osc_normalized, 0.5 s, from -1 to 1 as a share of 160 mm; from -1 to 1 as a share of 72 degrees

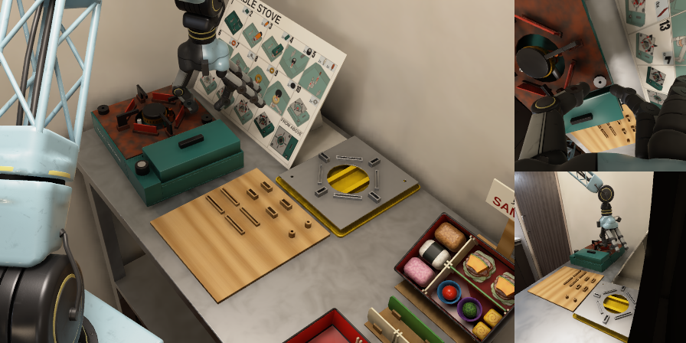R 774 285 125, 0 1 -100, 67 -75 0, 35, tips 0 -31 176, 30 123 158, 0 28 178, -30 125 157. Camera -116 -457 969, 61 41 -68, 56 -83 1

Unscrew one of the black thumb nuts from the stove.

[-0.003, -0.003, -0.136, -0.015, 0.006, -0.007, 0.53, 0.000, 0.000, 0.000, 0.000, 0.000, 0.000, 0.000, 0.000, 0.000, 0.000, 0.000, 0.000]
